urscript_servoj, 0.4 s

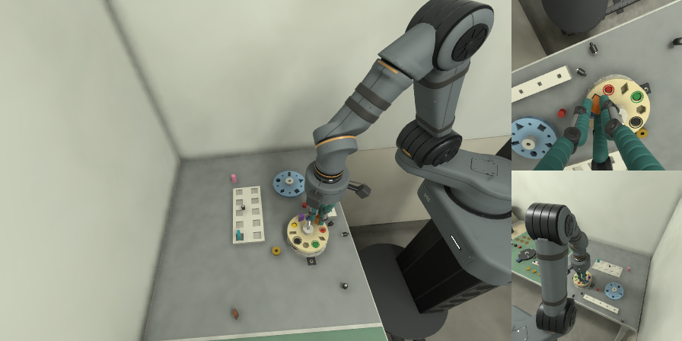R joints 36 -51 15 130 -11 41 -17, 451 -23 79, 1 0 -100, -36 93 0, 16. Torso joints 748. Base. Camera 597 338 711, 3 -67 -74, -100 5 -9
servoj([0.6242, -0.8855, 0.2573, 2.2645, -0.1925, 0.7148, -0.2901])
rq_move(224)
set_torso([0.748])
set_base([0.000, 0.000, 0.0000])

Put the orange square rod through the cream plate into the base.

servoj([0.6269, -0.8891, 0.2806, 2.2801, -0.1797, 0.6683, -0.2756])
rq_move(237)
set_base([0.000, 0.000, -0.0001])
